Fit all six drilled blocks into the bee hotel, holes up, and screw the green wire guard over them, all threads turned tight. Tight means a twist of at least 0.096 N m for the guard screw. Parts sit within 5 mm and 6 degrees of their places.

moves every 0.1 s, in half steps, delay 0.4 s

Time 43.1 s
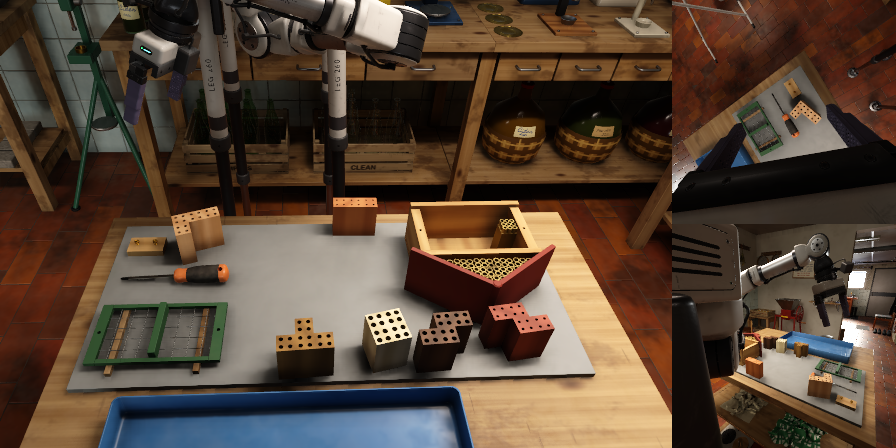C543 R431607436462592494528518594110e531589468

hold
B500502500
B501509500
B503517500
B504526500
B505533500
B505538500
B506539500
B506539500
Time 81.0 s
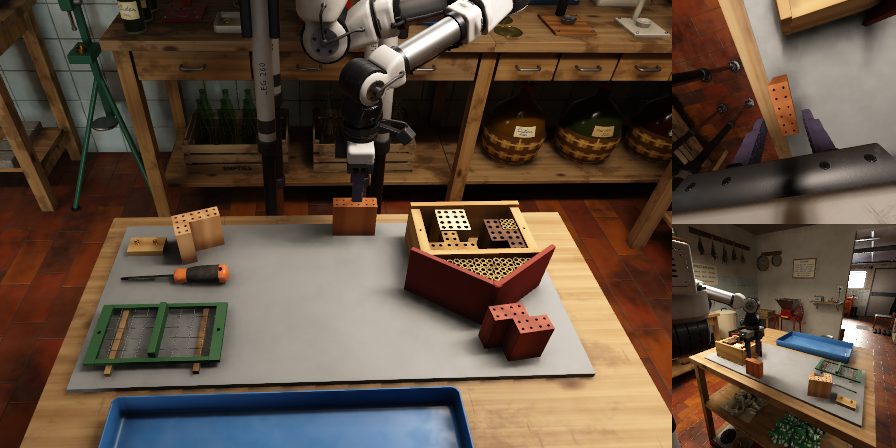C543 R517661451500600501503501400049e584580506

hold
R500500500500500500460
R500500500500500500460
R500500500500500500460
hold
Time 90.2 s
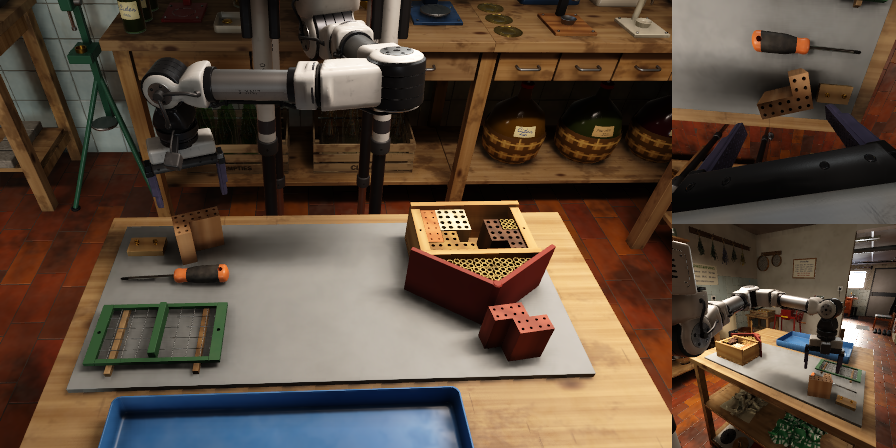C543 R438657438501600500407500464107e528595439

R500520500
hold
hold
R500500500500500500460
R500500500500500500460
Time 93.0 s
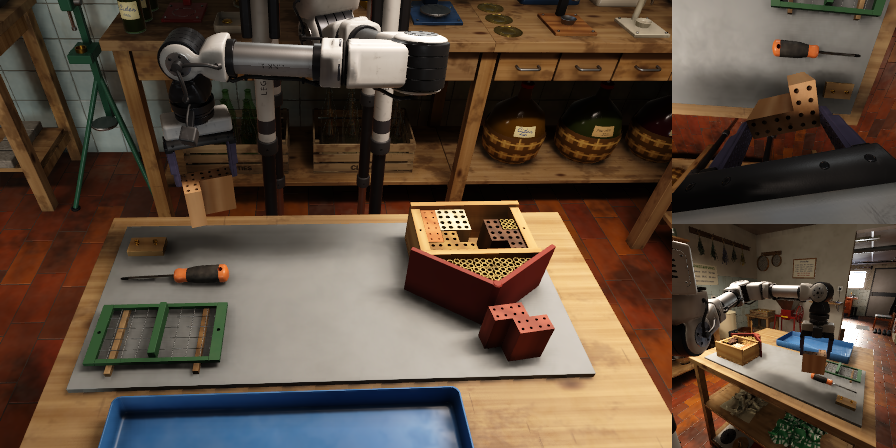C543 R449643438500600499406499466088e537590444

R613498502500508500500
R612496504500508500500
R612496504501506498500
R613498502502506501500e566498603
R613498502500506500500e555494604
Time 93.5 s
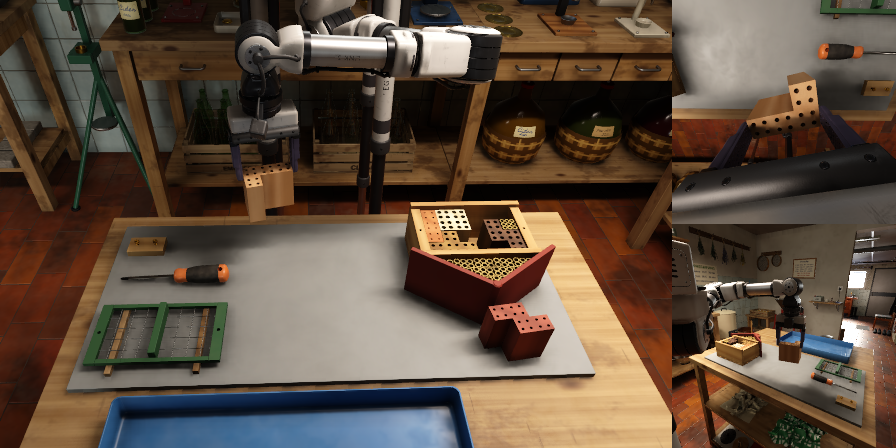C543 R478641438500600499404499472088e562593460

R613496502500508500500
R612496504501508498500e540500599
R613498502501506498500e531486600
R613498502500506500500e523492593
R613496502500508500500e519504586
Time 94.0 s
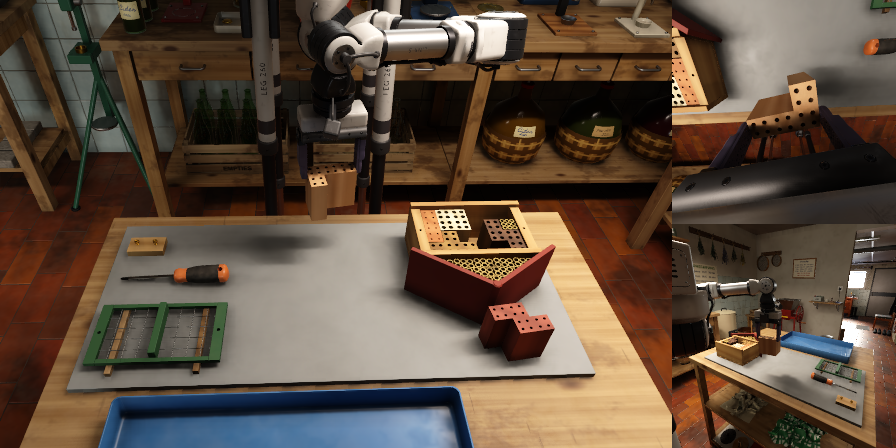C543 R506640439500600500403499478088e580595485

R612498504500508500500e511490583
R613498502500506500500e506488573
R613496502500506500500e505498564
R613498502498508499500
R612498504499508497500
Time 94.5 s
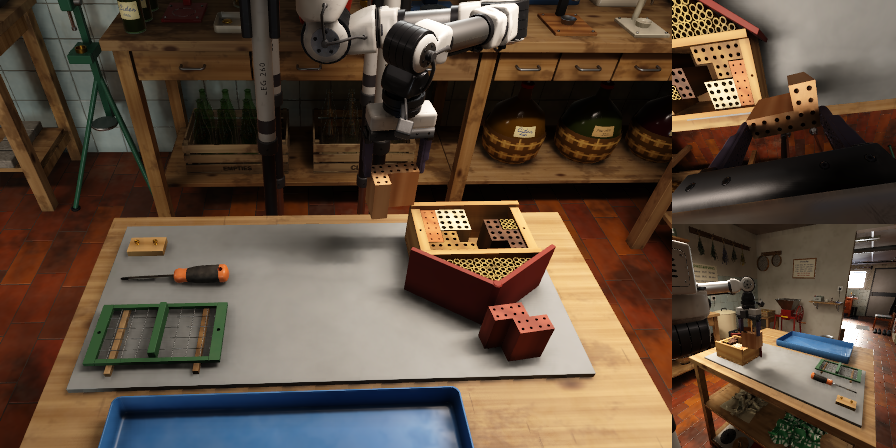C543 R535640440500600500401500484088e588596509

R612498504501506498500e498492539
R606496502500506500500e494474532
R598498502500506500500
R571508501
R540516500501502498500
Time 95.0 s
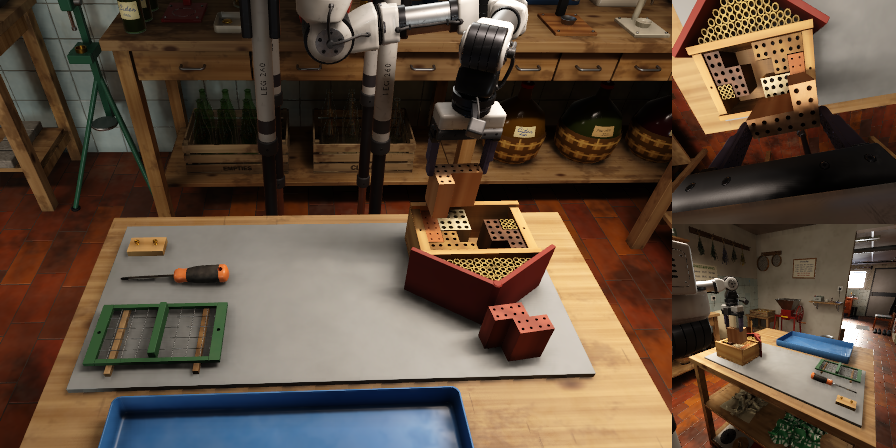C543 R564639441500600500400500491088e590596525

R515514500
hold
hold
R500498500
R500500500
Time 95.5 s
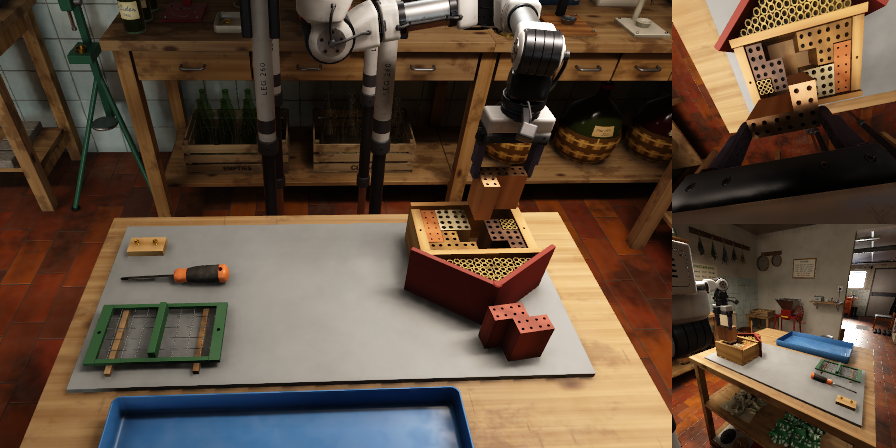C543 R582641441500600500400500494088e589594530

R498506499499502502500
R496516499
R498524499
R498530499
R499540502
R499550502
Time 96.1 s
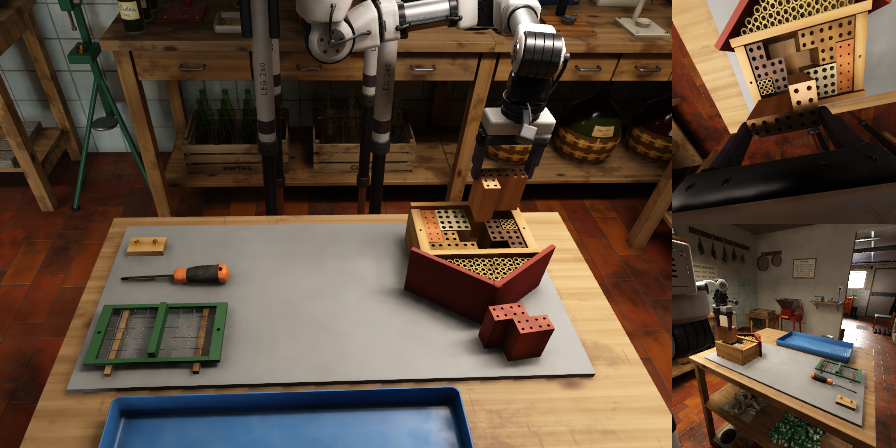C543 R582642441500600500400500494088e589595530

R499562502
R499566502
R499558502
R500540500
R500520500
